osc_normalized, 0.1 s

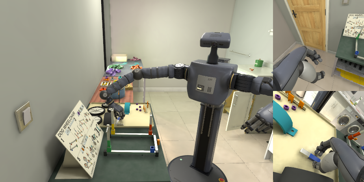R 445 -526 828, 0 0 -100, -55 84 0, 22, tips 15 28 125, 24 65 125, 6 65 125, -10 40 66, -22 39 59. L 511 330 1127, -5 -50 -87, -100 9 0, 28, tips 15 -25 125, 24 -69 126, 6 -68 125, -10 -40 66, -21 -39 59. Base. Camera 1316 401 1523, -71 -61 -35, -65 76 1

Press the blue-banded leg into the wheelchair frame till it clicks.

[0.001, 0.000, -0.019, 0.000, 0.000, 0.000, 0.58, 0.000, 0.016, 0.000, 0.000, -0.013, -0.002, 0.000, -0.010, -0.001, 0.000, 0.000, 0.000, 0.000, 0.000, 0.000, 0.000, 0.000, 0.000, 0.000, 0.000, 0.000, 0.41, 0.000, 0.000, 0.000, 0.000, 0.000, 0.000, 0.000, 0.000, 0.000, 0.000, 0.000, 0.000, 0.000, 0.000, 0.000, 0.000, 0.000, 0.000]
